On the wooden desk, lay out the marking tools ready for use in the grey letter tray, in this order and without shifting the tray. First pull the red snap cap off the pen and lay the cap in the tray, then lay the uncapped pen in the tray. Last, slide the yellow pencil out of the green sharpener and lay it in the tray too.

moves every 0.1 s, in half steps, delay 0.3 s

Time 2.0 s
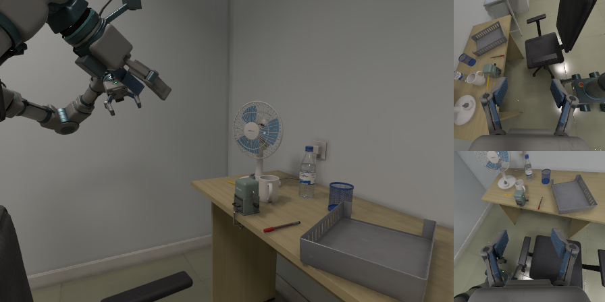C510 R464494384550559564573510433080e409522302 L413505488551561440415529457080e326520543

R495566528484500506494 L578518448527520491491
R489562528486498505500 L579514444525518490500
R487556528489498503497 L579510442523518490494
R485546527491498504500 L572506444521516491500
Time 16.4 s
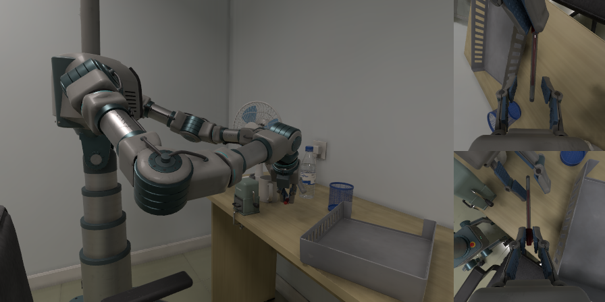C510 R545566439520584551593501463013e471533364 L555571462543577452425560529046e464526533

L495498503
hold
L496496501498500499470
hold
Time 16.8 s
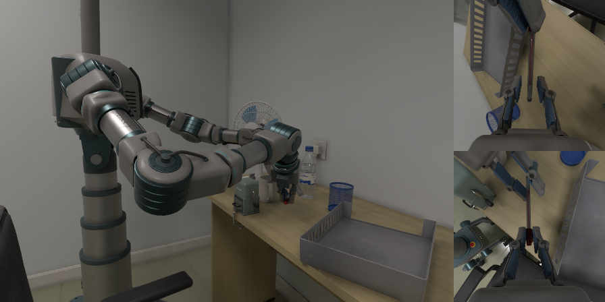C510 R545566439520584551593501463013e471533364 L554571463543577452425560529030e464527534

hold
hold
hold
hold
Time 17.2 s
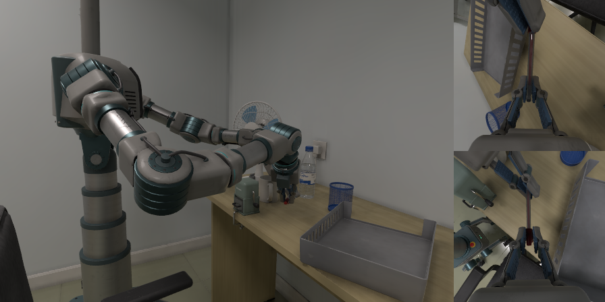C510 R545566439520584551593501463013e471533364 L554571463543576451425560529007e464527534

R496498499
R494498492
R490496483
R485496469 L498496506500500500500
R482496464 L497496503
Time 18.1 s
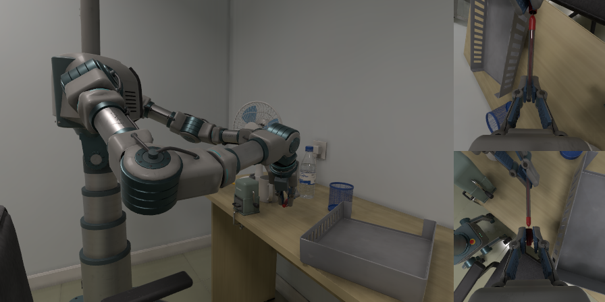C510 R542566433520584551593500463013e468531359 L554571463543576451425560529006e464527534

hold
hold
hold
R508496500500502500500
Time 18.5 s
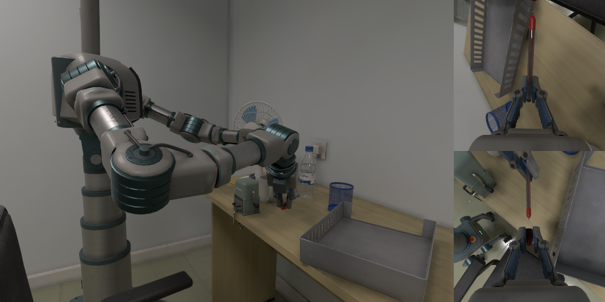C510 R541566429520584551593501463013e465529356 L554571463543576451425560529006e464527534

R524496496500508500500
R550498492499516498500
R571498488499522498500
R591496484500528500500
R604494480500534500500
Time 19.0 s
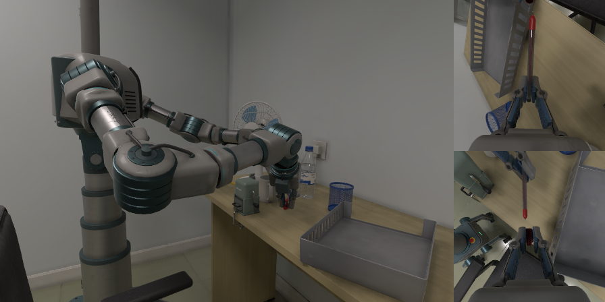C510 R544566429521584550592501461013e466529357 L554571463543576451425560529006e464527534

R611494479499536498500
R613496480497536495500
R608502481497536495500
R602512481499534498500
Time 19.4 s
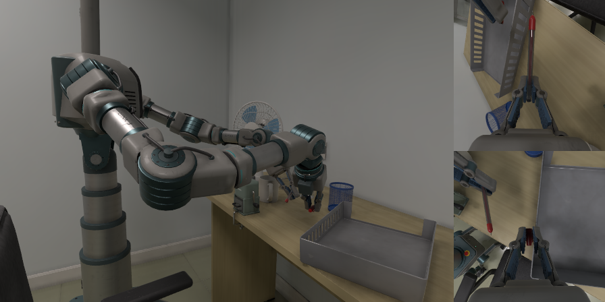C510 R562567425529584546583502444013e475531366 L554571463543576452425560529006e464527534

R576538487499526498500
R546564491499516498500
R519578497
R504576499499504498500
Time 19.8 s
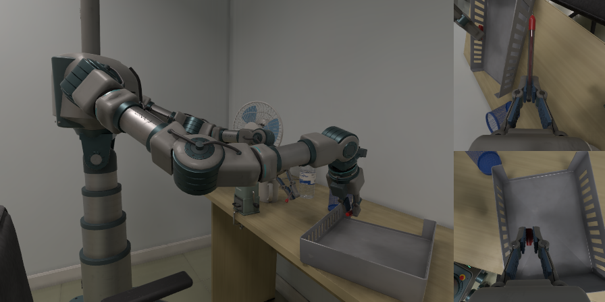C510 R586568420540584537567501426013e486528381 L554571463543576452425560529006e464527534

R496560501
R496538501
R496522501
R496510501
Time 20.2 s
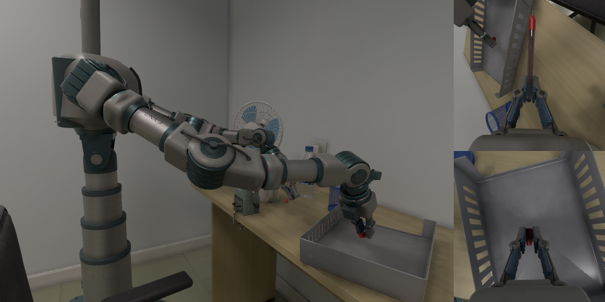C510 R593584419543584534561501421013e490530391 L554571463543576451425560529006e464527534

R496502501
R493502502
hold
R495502503500500500511
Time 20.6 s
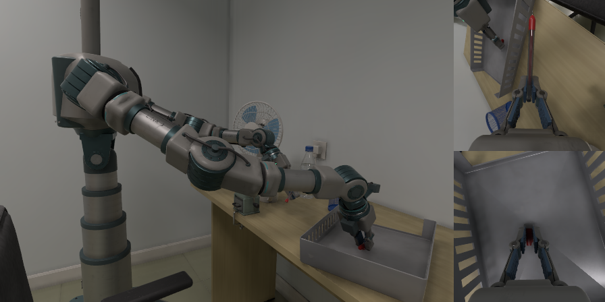C510 R593590419544584533561500421013e490531393 L554571463543576451425560529006e464527534

hold
hold
R494502500
hold
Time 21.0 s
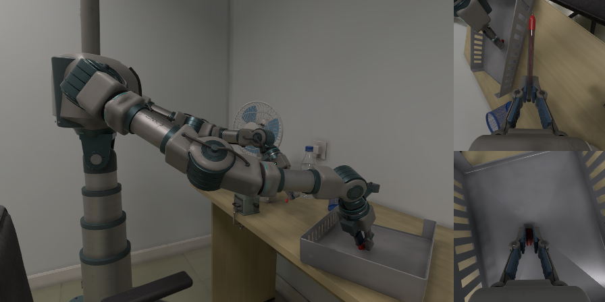C510 R593590419544584533561499421013e490531393 L554571463543576451425560529006e464527534

hold
R494492500
R494476500
R496446501
R494422500e502484484
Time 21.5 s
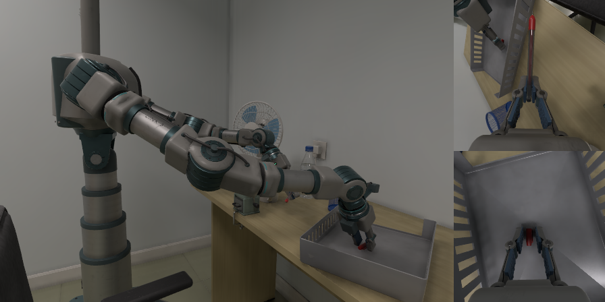C510 R593590419544583533561499421023e490532393 L554571463543576451425560529006e464527534

R486402505500498500500e504482478
R477398510499494502503
R452414527500484500500
R425436543500476500503
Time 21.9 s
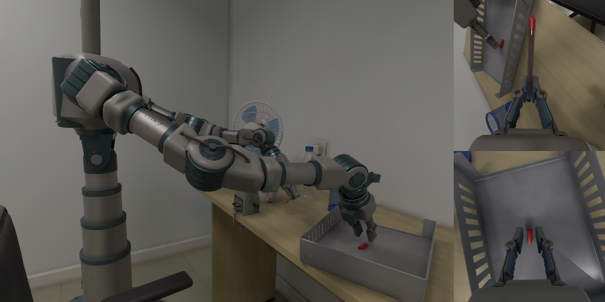C510 R593581419544583533561500421024e489530389 L554571463543576451425560529006e464527534

R408458553499470502500
R401470555501468502500
R400478559501466502500
R400480559501466502504
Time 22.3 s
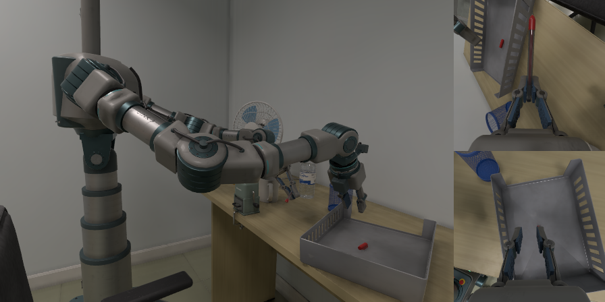C510 R583564424541584537568499427027e485528379 L554572463543576451425560529006e464527534

R401480557501466502500
R406486552501468502500
R427506541501474502500
R451526529501484502495
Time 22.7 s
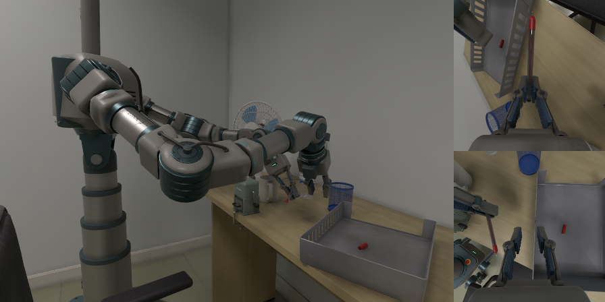C510 R563559436531584545583499445031e479530371 L554571463543576451425560529006e464527534

R476536514501492502500
R490534506e492520508
R496524501e496516509
R498512501
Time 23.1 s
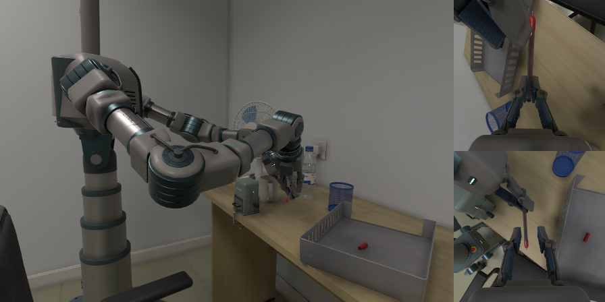C510 R548560445522584550592500460029e476532368 L554571463543576451425560529006e464527534

hold
hold
hold
R496498501500500500474
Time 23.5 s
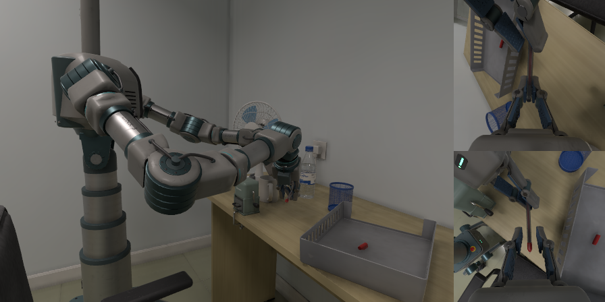C510 R547566445521584550592501461026e474535369 L554571463543576451425560529006e464527534

hold
R498496501
hold
hold
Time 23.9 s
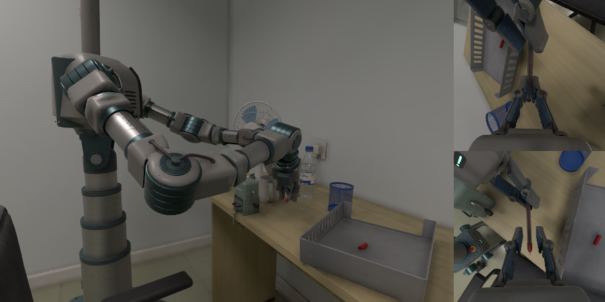C510 R547567445520584550592501461021e474535369 L554571463543576451425560529006e464527534

hold
L496496501500500500537
hold
hold
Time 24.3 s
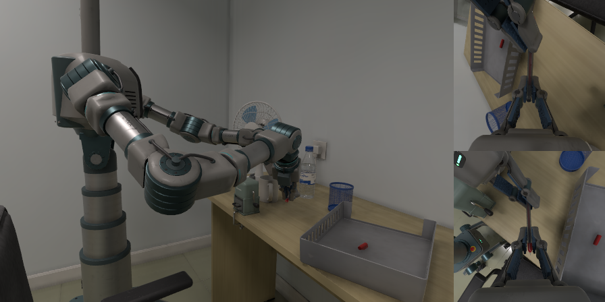C510 R547567445520584550592501461007e474535369 L554571463543576451425560529006e464527534

hold
hold
hold
L493492502
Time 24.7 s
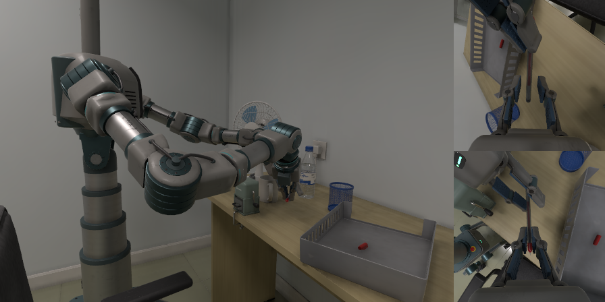C510 R547567445520584550592501461007e474535369 L554571463543576451425560529041e464527534

L488484505
L477472510e495506519
R500496500 L462458513e492508537
R506496493499504498500 L440464515e485514552
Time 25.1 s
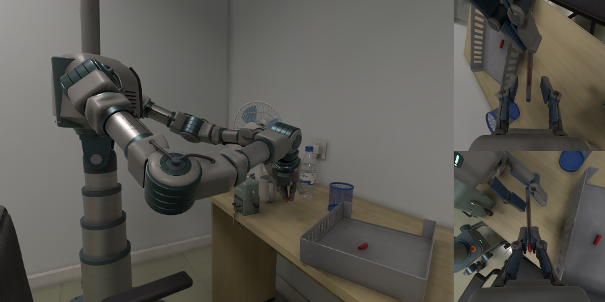C510 R547567445520584550592501461007e474535369 L553571463543576451425560529043e464527535

R517496482499508498500 L416488511500502500500e475528558
R533496467500512500500 L401514507e465540555
R552496451500518500500 L398532504500504500500e459544547
R567494439500524500500 L400536505e456542540
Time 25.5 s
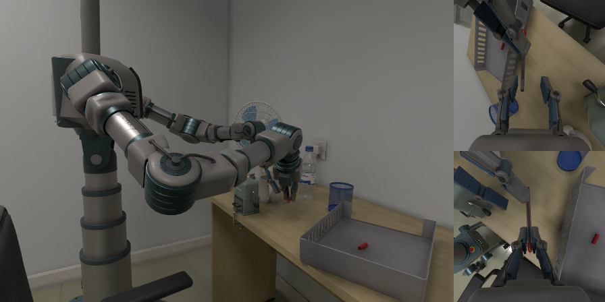C510 R549567444522584550591500460007e474535369 L544564466543576452426560529043e461529544

R573494432501528498500 L398538503e456542536
R574496430499528498500 L394542503501502502500e454542534
R572492430499530498500 L369558510502502507500e441550536
R466490526501492498500 L492492506497498495496
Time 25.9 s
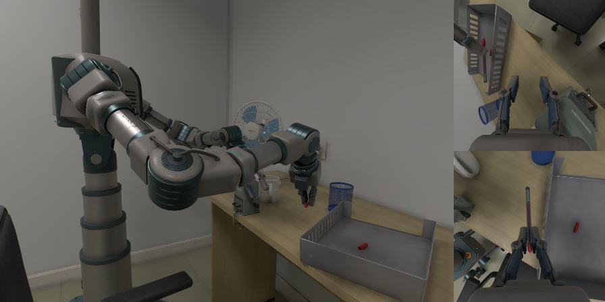C510 R561566432528584547585501447007e476533369 L524569466544575450427562530038e453538556

hold
L508486502
hold
hold
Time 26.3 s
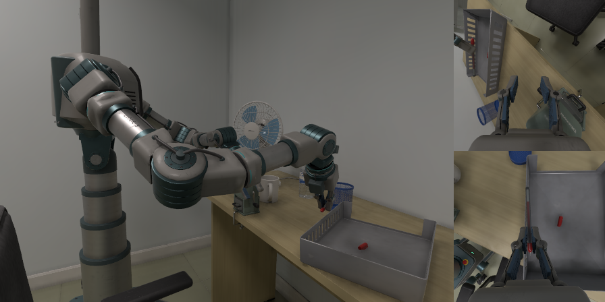C510 R564566429531583546582501443007e477531370 L522569466544575450428563531040e451540558

R506496491500504500500 L499488498500500500507
R517496482500508500500 L499472498
R535496468498512499500 L498446499
R549498453498518499500 L489430501500502500500
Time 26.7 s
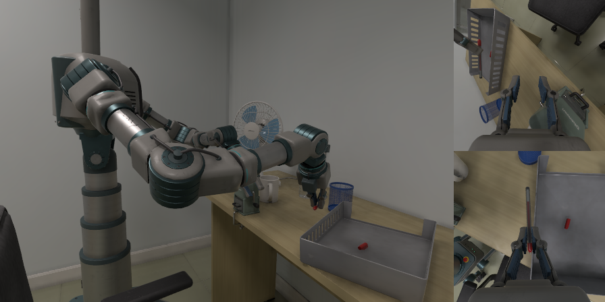C510 R564566429530583546582501443007e476532369 L522569466544575450428563530036e451539558

R566496438498524499500 L456438501500510500500
R574496428498528499500 L419462502500520500500
R577504427498530499500 L398492503500526500500
R571518434497528497500 L390514502500528500500
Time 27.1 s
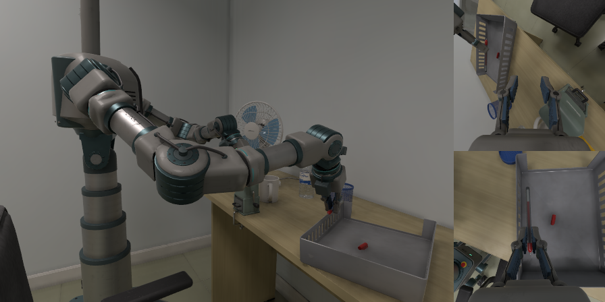C510 R571566422534584543577501437007e479530371 L522559466544575450428563530043e454535558

R552542451497522497500 L386524500499528502500
R528566470497514497500 L386524500499530502500
R510578486 L386526500499530502500
R499576496 L388524500500528500500
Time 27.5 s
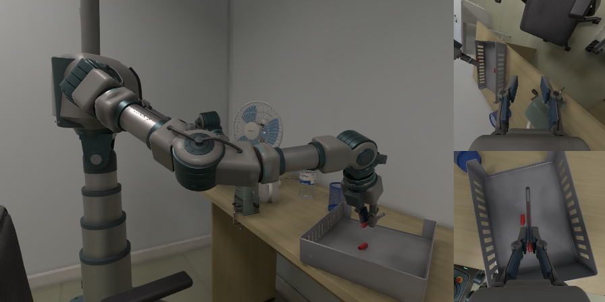C510 R589570406542584534562501421007e485526378 L500557466534574443436563543043e449536566

R496558501 L397522500500526500500
R495538503 L409520501499524502500
R495520503 L429516502499520502500
R495510503 L446512501499514502500
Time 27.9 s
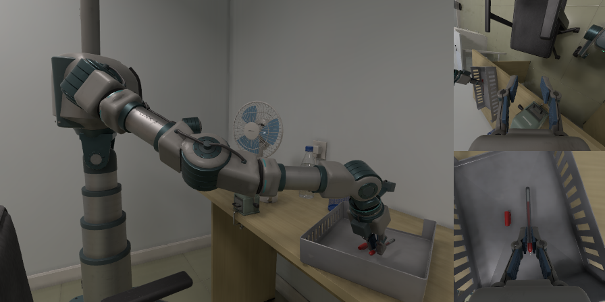C510 R592586403544584532559500419007e488529385 L476562466522574437446563556043e441540573

R496502501 L467506500499508502500
R496504501 L482502499
L492500500500502500500
R496504501499500502516 L498498501
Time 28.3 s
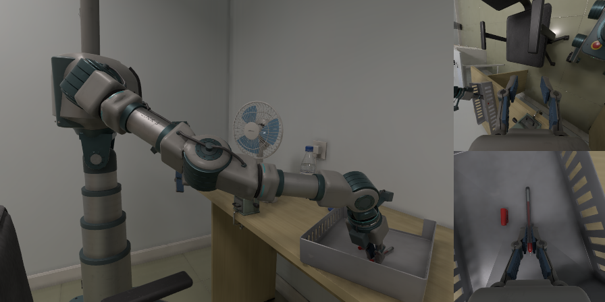C510 R592590403544584531558500419007e488530388 L463566466514574435453563561043e436542577

hold
hold
hold
hold
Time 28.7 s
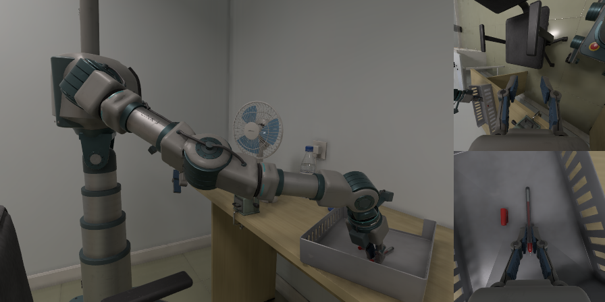C510 R592590403544584532558500419013e489530388 L462566466513574434453563562043e435542577

hold
hold
hold
L501498498
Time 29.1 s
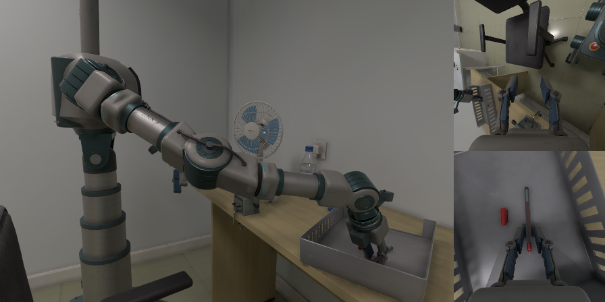C510 R592590403544584532558500419022e489530388 L462566466513574434453563562043e435542577

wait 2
L500498500
hold
R496502501
R496492501
R496478501
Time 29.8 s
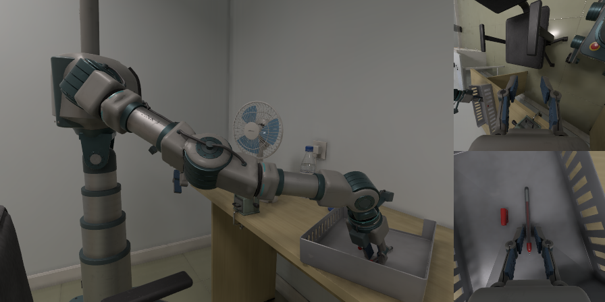C510 R592590403544584532558500419022e489530388 L462566466513574434453563562043e435542577

R496450501
R496422501
R495402503
R492392508500498500500e500476477
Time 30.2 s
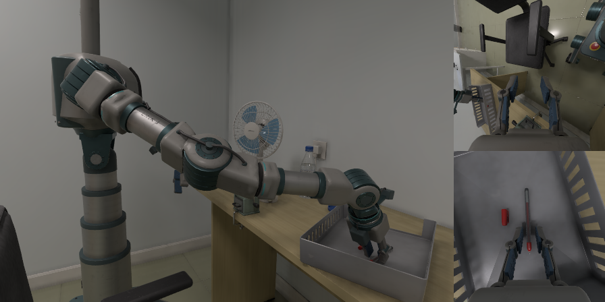C510 R592588403544584531558500419023e489529387 L462566465513574434453563562043e435542577

R480394522500492500500e495480478
R463406540501486498503e492486473
R445430560499478498503e488498476
R433456576499472498500
